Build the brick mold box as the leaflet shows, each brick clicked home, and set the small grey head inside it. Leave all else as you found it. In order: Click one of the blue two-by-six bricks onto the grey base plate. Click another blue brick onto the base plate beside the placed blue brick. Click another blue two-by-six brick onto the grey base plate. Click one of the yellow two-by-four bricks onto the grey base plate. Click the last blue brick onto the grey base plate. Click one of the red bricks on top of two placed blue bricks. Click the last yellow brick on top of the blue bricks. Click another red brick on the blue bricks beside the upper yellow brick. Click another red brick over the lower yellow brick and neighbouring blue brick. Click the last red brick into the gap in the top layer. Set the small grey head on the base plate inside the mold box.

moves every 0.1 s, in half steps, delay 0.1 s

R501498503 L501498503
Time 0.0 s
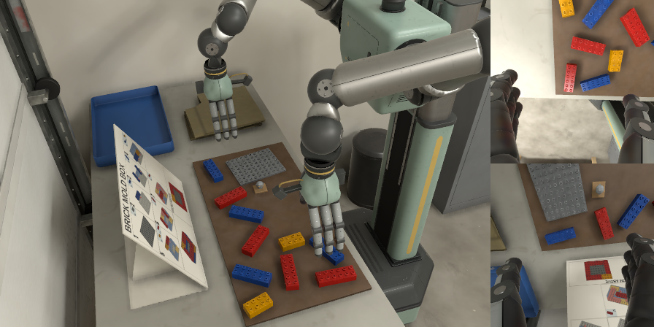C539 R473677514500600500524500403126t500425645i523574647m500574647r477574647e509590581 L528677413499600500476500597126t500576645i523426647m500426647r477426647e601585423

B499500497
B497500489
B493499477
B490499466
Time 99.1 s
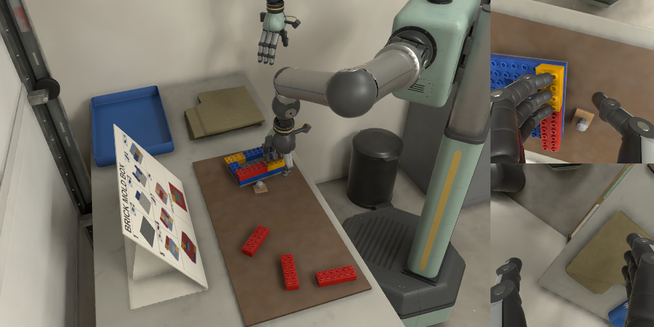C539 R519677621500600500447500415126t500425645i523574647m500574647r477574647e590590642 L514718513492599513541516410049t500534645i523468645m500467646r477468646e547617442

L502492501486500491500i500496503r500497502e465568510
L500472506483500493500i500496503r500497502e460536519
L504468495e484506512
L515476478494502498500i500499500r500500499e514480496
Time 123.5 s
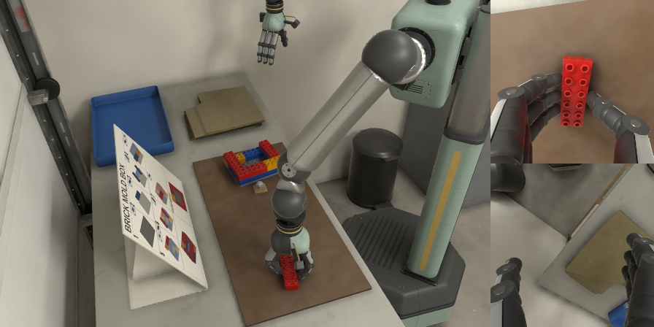C539 R518677621500600500447500415126t500425645i523574647m500574647r477574647e591590643 L514727421500600500400500490029t500526645i523480647m500479647r477480647e563597442

L503460503t500464482i500520493m500517493r500519493
L501428511500496500500i500520492r500520492
L497408524500490500500m500518493
L488434563500470500500t500467483
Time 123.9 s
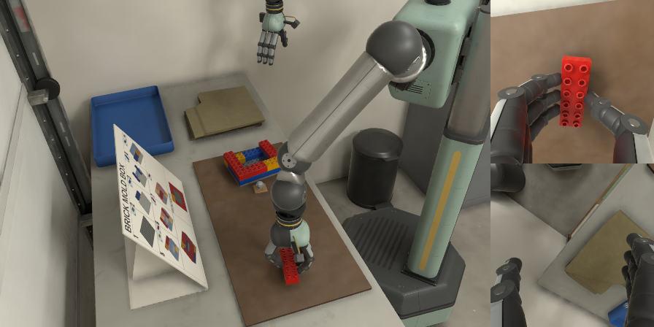C539 R518677621500600500447500415126t500425645i523574647m500574647r477574647e591590643 L514716423500600500401500488025t500523644i523480647m500480647r477480647e568589445

L480472605500450500500
L473494626500442500500
L472500628500440500500
L474500628502440501500
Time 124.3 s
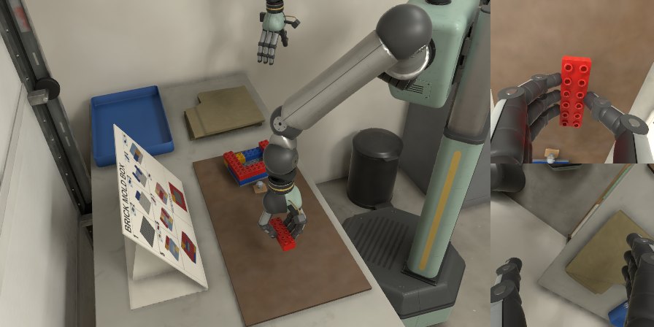C539 R518677621500600500447500415126t500425645i523574647m500574647r477574647e591590642 L509710445500600500411500454025t500523644i523480647m500480647r477480647e568589445

L477498627502440501500
L477498625500442500500
L475500626500440500500
L474502624502440501500
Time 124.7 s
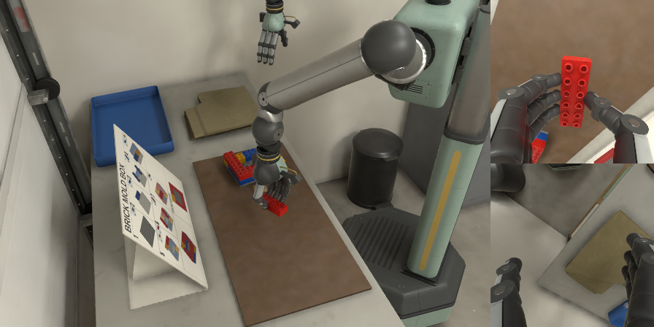C539 R518677621500600500447500415126t500425645i523574647m500574647r477574647e591590643 L504710472500600500439500421025t500523644i523480647m500480647r477480647e558598444

L476502622502442501500e424568510
L482500605500450500500e428562517
L484498589500458500500e436546524
L483496581502460501500e443508543
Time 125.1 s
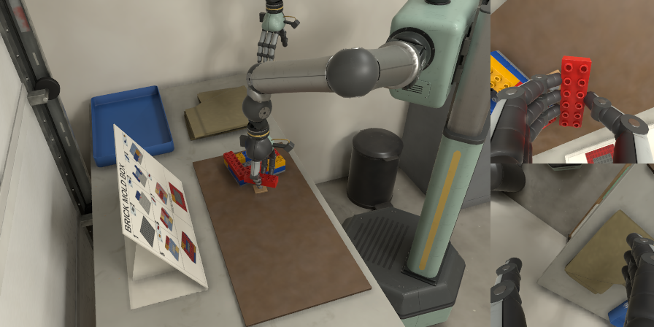C539 R518677621500600500447500415126t500425645i523574647m500574647r477574647e591590643 L498711499500600500478500402025t500523644i523480647m500480647r477480647e543610447

L481496588501456503500e441456576
L478496604501452503500e435444599
L478496617502448501500e436460604
L475498618502446501500
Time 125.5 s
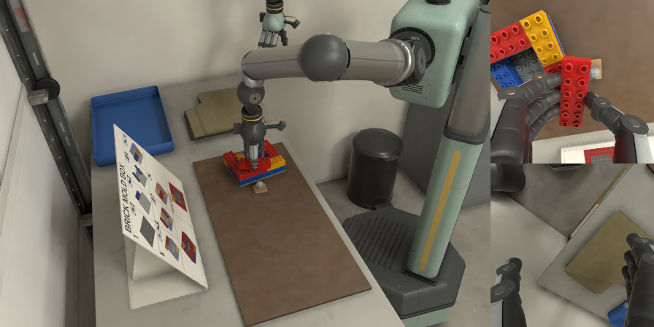C539 R518677621500600500447500415126t500425645i523574647m500574647r477574647e591590643 L494710517499600500508500400025t500523644i523480647m500480647r477480647e530601466

L479498607502452501500
L485498581504462501500
L492500552504476501500
L498508520502490501500
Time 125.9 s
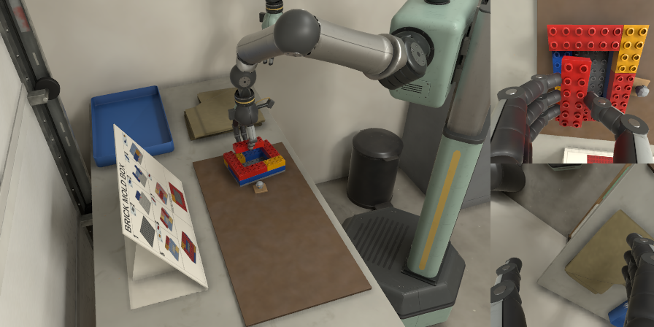C539 R518677621500600500447500415126t500425645i523574647m500574647r477574647e591590642 L490711537499600501540501408025t500523644i523480647m500480647r477480647e523600481

L501510504
hold
hold
hold
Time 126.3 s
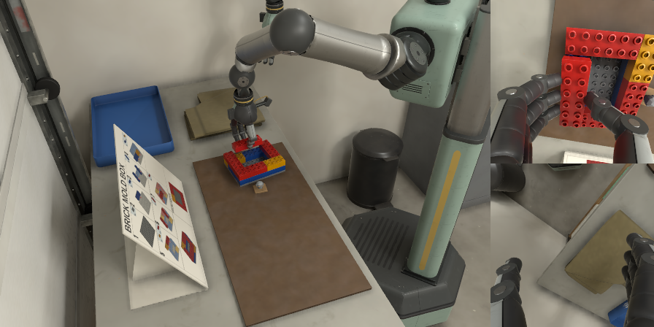C539 R518677621500600500447500415126t500425645i523574647m500574647r477574647e591590642 L490713539500600501542501409025t500523644i523480647m500480647r477480647e522600482

L504504499498500512500
L505510497495500522500
L505512497497500518500
L504514501
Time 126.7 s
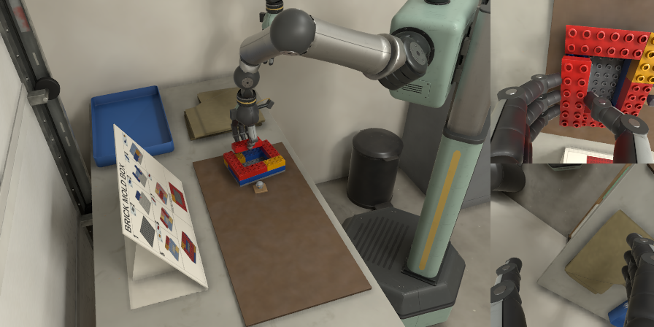C539 R518677621500600500447500415126t500425645i523574647m500574647r477574647e591590643 L490714538490600500542504409025t500523644i523480647m500480647r477480647e522600482

L504510501500500500500
L504504501501500496500
L504504501505500491500
L500506500507500485500
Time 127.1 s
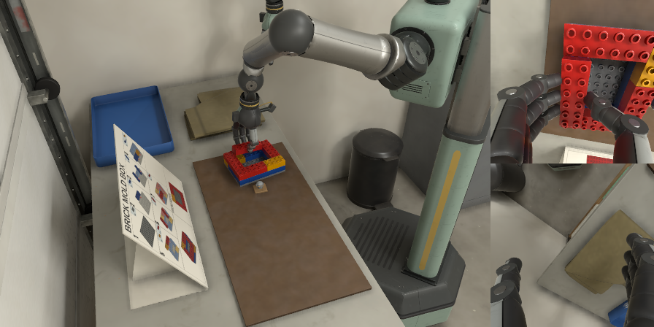C539 R518677621500600500447500415126t500425645i523574647m500574647r477574647e591590642 L490717539492600501542504409025t500523644i523480647m500480647r477480647e521602482

L499508497506500487500
L501510498
L502510501501500498500
L502508501
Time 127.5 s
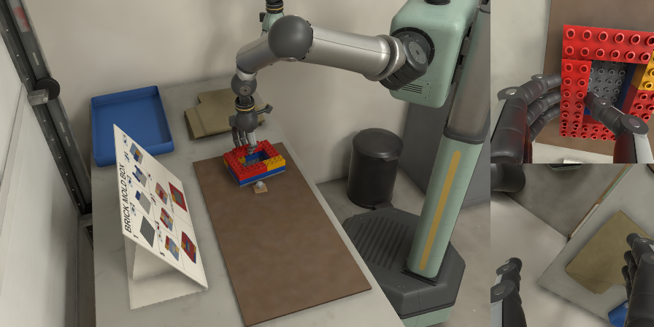C539 R518677621500600500447500415126t500425645i523574647m500574647r477574647e591590643 L490719538498600504542504409025t500523644i523480647m500480647r477480647e520604481

L503508499
L503512497
L503508497
L503502499t500468484m500519492
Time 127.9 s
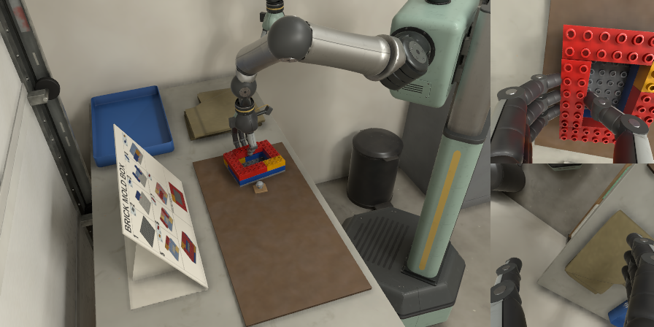C539 R518677621499600500447500415126t500425645i523574647m500574647r477574647e591590642 L490720538498600504542504409025t500523644i523480647m500480646r477480647e520604481

hold
hold
hold
L503500499t500483494i500511497m500510497r500511497
Lt500501500i500501500m500501500r500501500
